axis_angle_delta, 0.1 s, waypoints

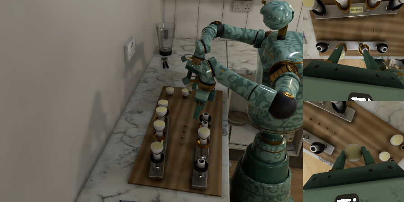R 469 67 1087, 22 19 -96, 68 -74 1, 48. L 407 399 1135, 17 -3 -99, -20 -98 0, 64. Base. Camera 372 1489 1821, 18 -84 -51, -98 -20 -1

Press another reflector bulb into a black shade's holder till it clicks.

right position: -2.2 4.5 0.8; rotation: 0.06 -0.04 1.00 7.0; gripper: 3.8
left position: -0.1 0.0 0.0; rotation: -0.24 -0.74 0.63 0.7
base: 0.0 -0.1 0.0
